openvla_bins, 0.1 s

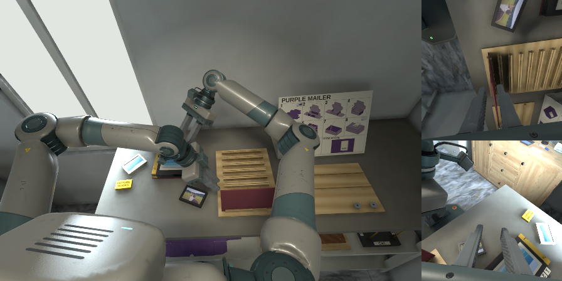R -110 13 841, -48 84 26, -64 -54 55, 36. L 17 153 792, 51 59 63, -2 -72 69, 22. Base. Camera 907, -6 -67 -74

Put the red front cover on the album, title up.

128 128 128 128 128 128 73 134 135 136 128 128 128 44 128 128 128
